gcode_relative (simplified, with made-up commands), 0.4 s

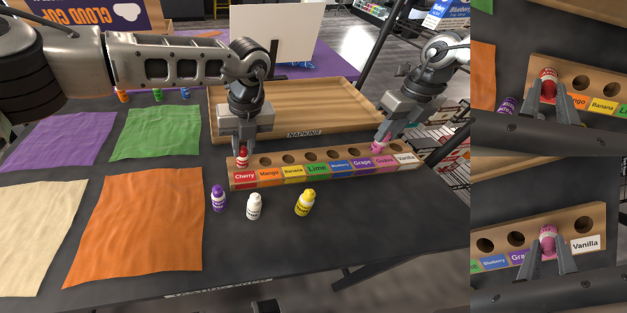R 446 -446 80, 0 0 -100, 1 -100 0, 22. L 445 -75 81, 1 1 -100, 0 -100 -1, 22. Base. Head -8 48. Camera 118 -11 429, 66 -9 -74, -14 -99 0

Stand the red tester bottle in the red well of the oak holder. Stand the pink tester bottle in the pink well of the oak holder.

T1 G91 G1 X0.1 Y0.0 Z-0.5 A0.0 B0.0 C0.0 S39.2
T2 G91 G1 X0.1 Y0.0 Z0.0 A0.0 B0.4 C0.0 S40.8
